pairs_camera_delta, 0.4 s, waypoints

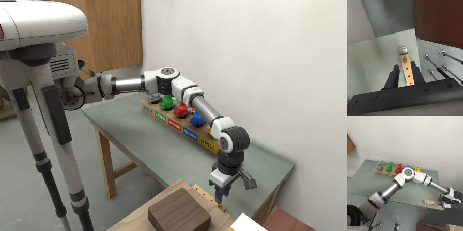R 158 262 692, -3 87 49, -72 32 -61, 30. Base. Camera 640, 3 -87 -49

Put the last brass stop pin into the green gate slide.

position x=-2 y=+35 z=+20 rotation rx=+0.0 ry=+0.0 rz=-0.1 | base forward=+0 left=+0 turn_left=+0.0
